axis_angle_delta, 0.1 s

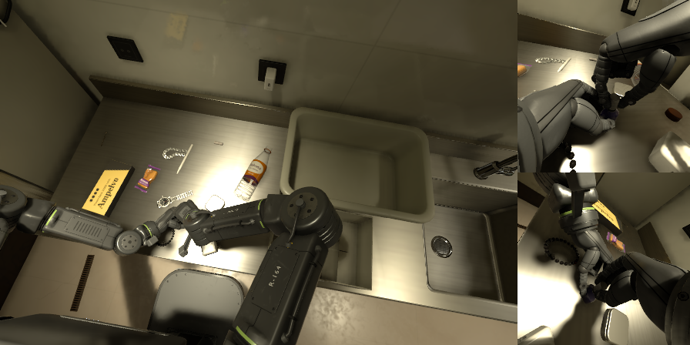R 382 0 856, 5 -4 -100, 50 86 -1, 6, tips 11 29 104, 21 46 105, 5 48 105, -8 34 48, -18 34 44. L 385 2 819, 8 -81 -59, -100 -10 0, 14, tips 12 -25 105, 21 -50 106, 5 -52 105, -9 -36 47, -18 -35 43. Base. Camera 248 -212 1666, 38 2 -92, 16 -99 5

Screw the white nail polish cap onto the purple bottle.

right position: 0.1 -0.1 0.0; rotation: 0.05 -0.06 -1.00 18.0; gripper: 0.0; thumb: 0.5 1.9 -0.7; index: -0.3 -0.8 -0.3; middle: 0.0 -1.0 -0.5; ring: 0.0 0.0 0.0; little: 0.0 0.1 -0.1
left position: 0.0 0.0 0.0; rotation: -0.04 -0.26 0.96 0.1; gripper: 0.0; thumb: 0.4 -2.0 -0.7; index: -0.3 1.2 -0.4; middle: 0.0 0.8 -0.3; ring: 0.0 0.1 0.0; little: 0.0 0.0 0.0
base: 0.0 0.0 0.0
